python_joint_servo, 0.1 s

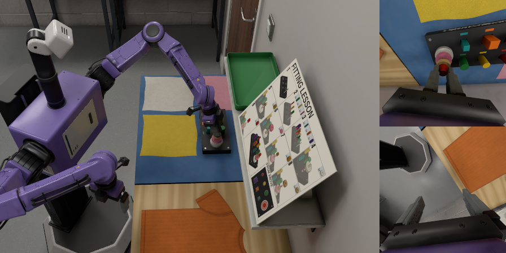R joints 152 58 52 121 88 111 -74, 388 -230 252, -1 0 -100, 100 0 -1, 94. L joints 135 50 34 101 -62 -64 61, 573 319 107, 32 3 -95, -9 100 0, 21. Torso joints 656. Base. Camera 851 -734 1367, -24 62 -75, 93 38 2
right.servo_j([2.659, 1.007, 0.900, 2.104, 1.538, 1.941, -1.290])
right.gripper.move(0.094)
left.servo_j([2.360, 0.877, 0.586, 1.765, -1.080, -1.112, 1.072])
left.gripper.move(0.021)
torso.move(0.656)
base.move(0.000, 0.000, 0.000)

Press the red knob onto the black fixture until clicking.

right.servo_j([2.652, 0.998, 0.901, 2.093, 1.541, 1.939, -1.292])
left.servo_j([2.330, 0.868, 0.585, 1.752, -1.084, -1.094, 1.062])
left.gripper.move(0.011)
